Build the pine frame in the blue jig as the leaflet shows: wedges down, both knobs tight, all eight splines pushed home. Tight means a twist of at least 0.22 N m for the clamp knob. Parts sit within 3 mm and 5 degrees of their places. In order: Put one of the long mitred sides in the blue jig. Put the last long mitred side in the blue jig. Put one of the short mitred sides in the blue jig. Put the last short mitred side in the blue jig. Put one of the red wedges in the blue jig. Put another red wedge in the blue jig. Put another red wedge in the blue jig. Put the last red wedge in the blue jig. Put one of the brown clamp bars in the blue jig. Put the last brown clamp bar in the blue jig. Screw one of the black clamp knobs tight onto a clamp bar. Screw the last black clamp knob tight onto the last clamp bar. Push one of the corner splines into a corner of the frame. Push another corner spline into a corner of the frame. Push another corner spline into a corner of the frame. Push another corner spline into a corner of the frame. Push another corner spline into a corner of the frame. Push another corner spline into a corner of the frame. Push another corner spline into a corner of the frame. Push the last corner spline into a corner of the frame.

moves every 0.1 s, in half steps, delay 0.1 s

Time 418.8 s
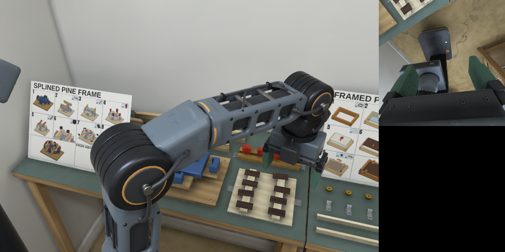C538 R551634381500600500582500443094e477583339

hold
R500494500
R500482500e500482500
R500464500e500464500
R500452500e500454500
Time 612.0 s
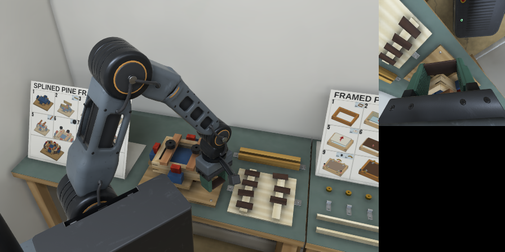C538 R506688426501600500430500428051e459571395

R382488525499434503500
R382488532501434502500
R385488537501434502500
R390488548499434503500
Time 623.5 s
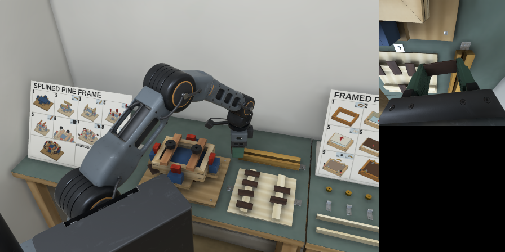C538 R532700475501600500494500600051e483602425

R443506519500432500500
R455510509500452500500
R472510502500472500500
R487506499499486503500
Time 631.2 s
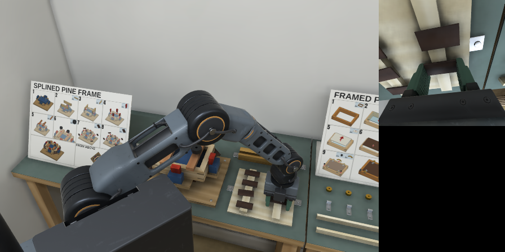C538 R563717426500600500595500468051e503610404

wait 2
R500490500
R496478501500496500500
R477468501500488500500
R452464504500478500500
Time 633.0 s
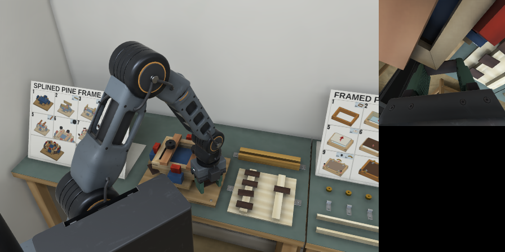C538 R507702435500600499590500544051e472580407

hold
hold
R501502504501498502500
R500504507
R498504508501500502500
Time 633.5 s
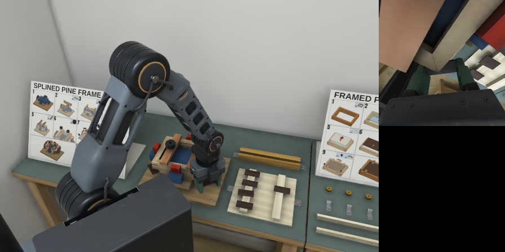C538 R507703436499600500589501545051e473581407

hold
R498502504
R498502504
R496500505
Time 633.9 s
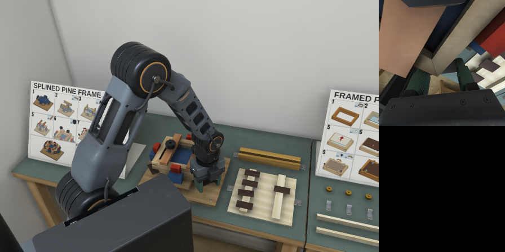C538 R507703437499600500589501545051e473581408

R498498504
hold
hold
hold
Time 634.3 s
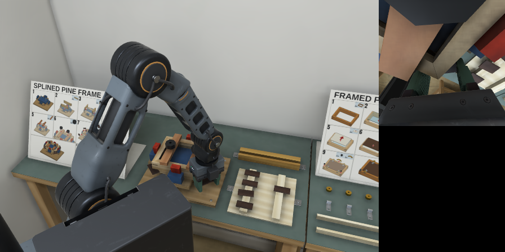C538 R507703437499600500589501545051e473581408

R497498507
R493498512
R492498513
R495498511
R496498508
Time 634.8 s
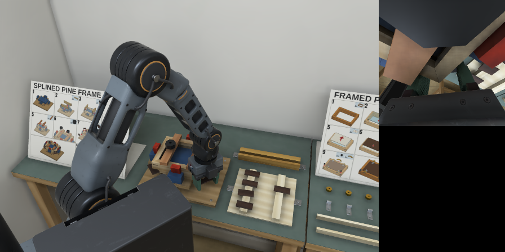C538 R505703439499600500590501545051e472581409

hold
R499498503
R498498501500500500510
R498498501500500500508
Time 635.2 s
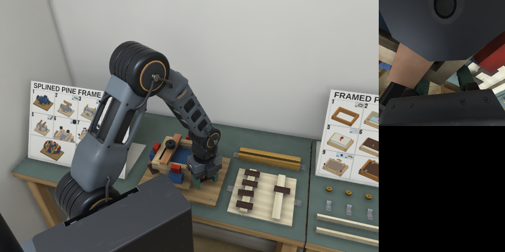C538 R505703440499600500589501545051e472582410

hold
hold
hold
R500500500
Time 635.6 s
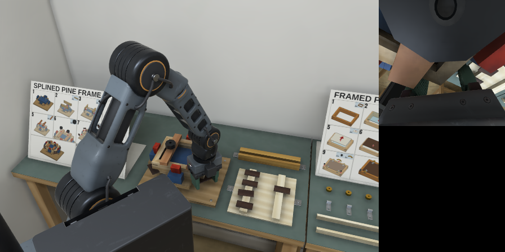C538 R505703440499600500589501545059e472581409

hold
hold
R504492492
R507482486500500500511
R509474484500504500500
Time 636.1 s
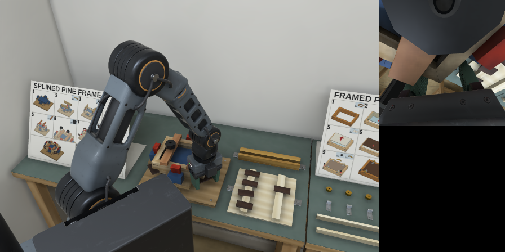C538 R506701439499600500589501545059e471580408

R509472484500508500500
R519482468500514500500
R532496451500522500500
R551512454500532500500
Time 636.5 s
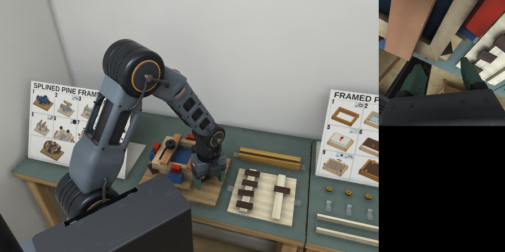C538 R510697432499600500594501535070e471578403

R566524469499540498500
R584534496499548498500
R597540519499552498500
R591542530499550498500
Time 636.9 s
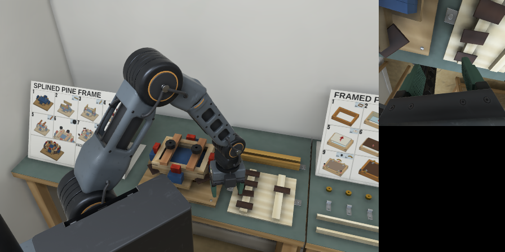C538 R527704430499600500600501502070e483586405

R573540530499542498500
R545534520500528500500
R522526511500516500500
R508514504
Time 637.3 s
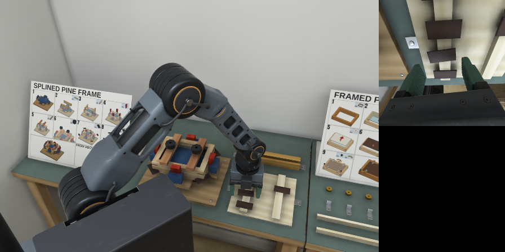C538 R538712434499600500598501479070e491596408

hold
hold
R499510503502500499494
R501520504
R501524504
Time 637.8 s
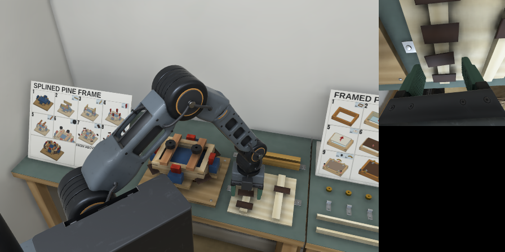C538 R538714435500600500598500479070e492598409

R499520503
R498512501
hold
hold
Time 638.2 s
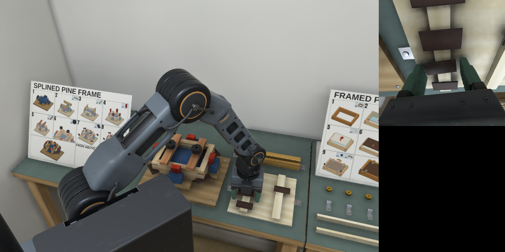C538 R538717435500600500598500479064e493599410

R500500500499502498460
R500500500499502498460
R498500501500500500460
R500500500501500502490
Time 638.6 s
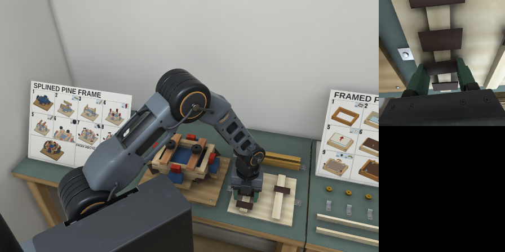C538 R538717435501600500598499478051e493599410

R500500500500500500490
R500500500500500500490
hold
hold
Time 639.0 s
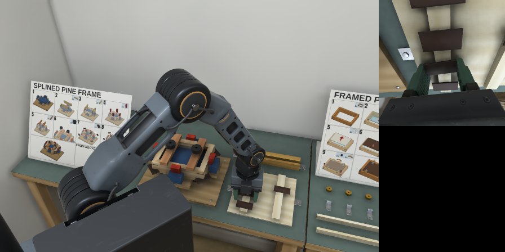C538 R538717435500600500598500478051e493599410

hold
hold
R500486500
R500468500500502500500
R498438501500506500500
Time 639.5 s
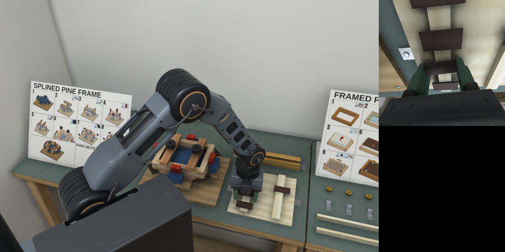C538 R538715435500600500598500478051e492597409

R495412506500512500500
R486394519500522500500
R475388531500536500500
R458400553500552500500
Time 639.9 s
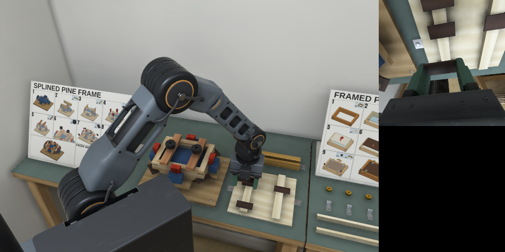C538 R536696438501600500594499466051e482586406

R445420572501566502500
R435448585499574503500
R430472593499578503500
R427492596501582502500
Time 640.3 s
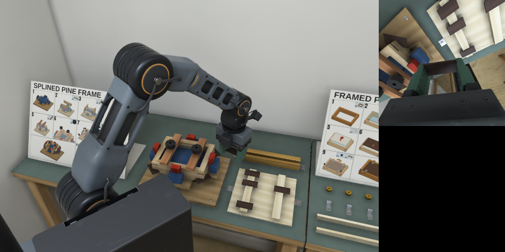C538 R524681453500600500566499425051e471581409

R425500597501584502500
R423504596500582500500
R422504594500582500500
R417502588501582502500
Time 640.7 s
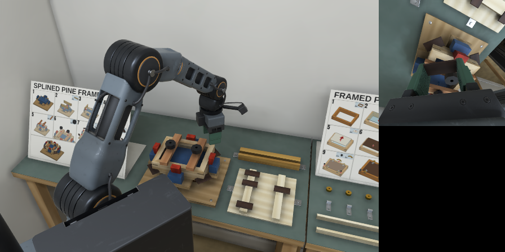C538 R509681474500600499512499401051e466584419

R413502581501582502500
R405502574501582502500
R400504566500582500500
R400512549500578500500
